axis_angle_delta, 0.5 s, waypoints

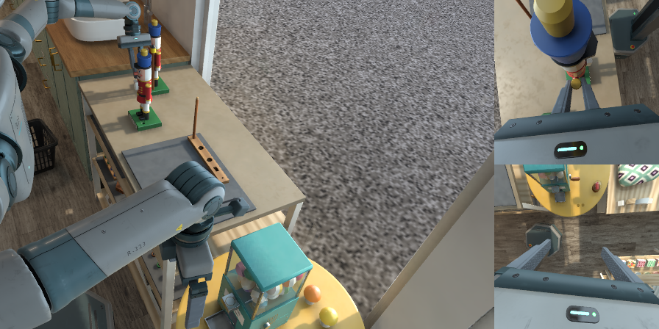R 408 -494 483, 0 0 -100, 0 -100 0, 128. L 499 687 208, 8 -37 -92, -98 -21 0, 24. Base. Camera 284 -872 1168, 35 66 -67, 93 -33 16

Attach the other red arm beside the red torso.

right position: 0.0 0.0 0.0; rotation: 0.46 -0.85 -0.24 0.1
left position: 0.2 -0.9 0.0; rotation: -0.85 -0.52 -0.11 0.1; gripper: 0.0
base: 0.0 0.0 0.0
